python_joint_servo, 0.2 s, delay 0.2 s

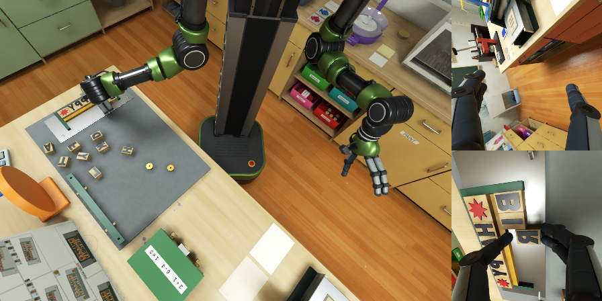R joints 73 -1 79 -52 -62 -98, 108 -640 37, -14 -13 -98, 71 68 -19, 45, tips 0 -31 145, 12 31 147, -12 31 147. L joints 10 -12 124 0 -100 -1, 495 295 251, 77 14 -62, -61 -9 -78, 126, tips 0 75 145, 12 -74 147, -12 -74 147. Torso joints 766. Base. Camera 679 -203 869, -41 10 -91, 2 99 10
right.servo_j([1.266, -0.016, 1.378, -0.901, -1.084, -1.704])
right.gripper.move(0.045)
right.move_thumb(0.000, -0.031, 0.145)
right.move_index(0.012, 0.031, 0.147)
right.move_middle(-0.012, 0.031, 0.147)
left.servo_j([0.177, -0.214, 2.166, -0.007, -1.747, -0.014])
left.gripper.move(0.126)
left.move_thumb(0.000, 0.075, 0.145)
left.move_index(0.012, -0.074, 0.147)
left.move_middle(-0.012, -0.074, 0.147)
torso.move(0.766)
base.move(0.000, 0.000, 0.000)

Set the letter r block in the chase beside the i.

right.servo_j([1.256, -0.016, 1.348, -1.039, -1.061, -1.605])
right.move_thumb(0.000, -0.032, 0.145)
right.move_index(0.012, 0.030, 0.147)
right.move_middle(-0.012, 0.030, 0.147)
base.move(0.000, 0.000, -0.001)
